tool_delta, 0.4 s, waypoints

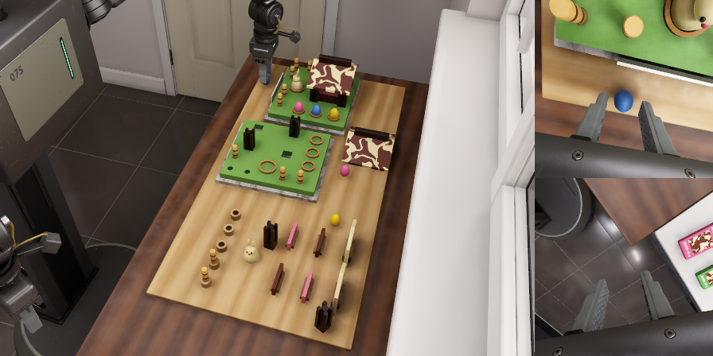R -395 796 442, 0 100 0, 77 0 -63, 40. L -3 960 1336, 0 100 0, -29 0 -96, 38. Camera 1006, 0 73 69, 100 0 0

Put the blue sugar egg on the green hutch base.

R500499500 L500500514500500500484
